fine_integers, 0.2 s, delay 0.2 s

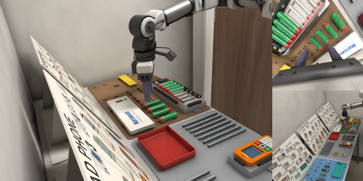R 650 -160 53, 0 0 -100, 14 99 0, 64. Base. Camera 670 556 405, 3 -90 -43, -99 2 -10
65034,-16030,5312,-2240,-31321,-17,6363,0,0,0

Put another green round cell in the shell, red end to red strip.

64604,-16185,5320,-14751,-27736,-26,7703,2,6,1
